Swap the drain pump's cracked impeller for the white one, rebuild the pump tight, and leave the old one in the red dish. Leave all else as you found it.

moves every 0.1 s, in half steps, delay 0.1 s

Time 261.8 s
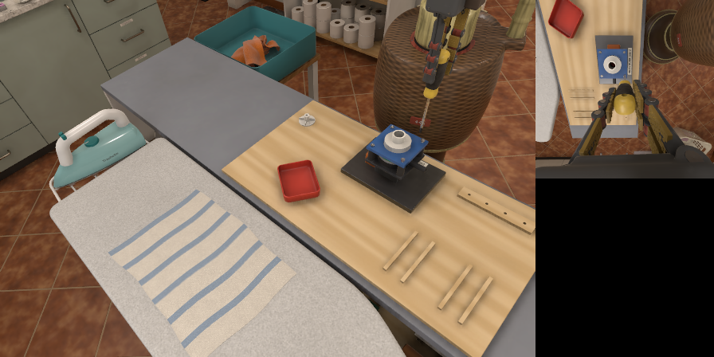C548 R568609405500600501568500573030e606505496

R486498518500624500500
R484498520502624501500
R482498521500624502500
R482496519500624502500
R482498519500624500500
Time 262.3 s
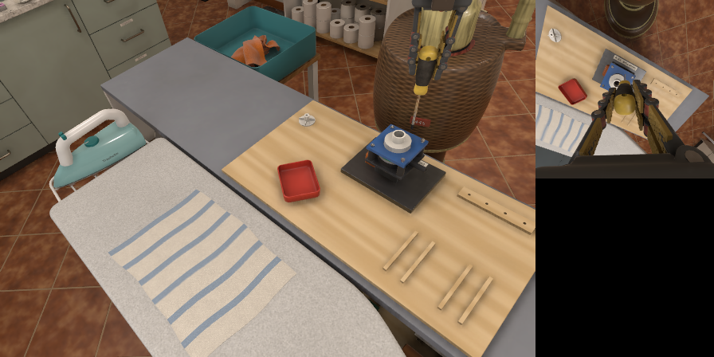C548 R564609409499600500594501465030e607505498

R482498521500624500500
R482498521500624500500
R482496519500624500500
R484498518500624500500
R486498518502624500500
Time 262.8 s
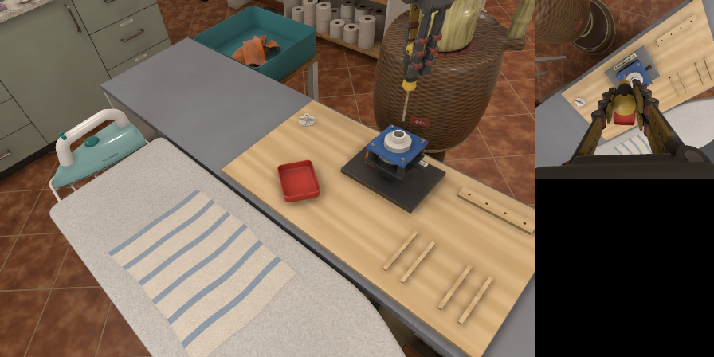C548 R560609413500600500514500401030e607505500

R485498516502622501500
R487496513500624502500
R489498513500624502500
R493496512500624500500
R494496510500624500500
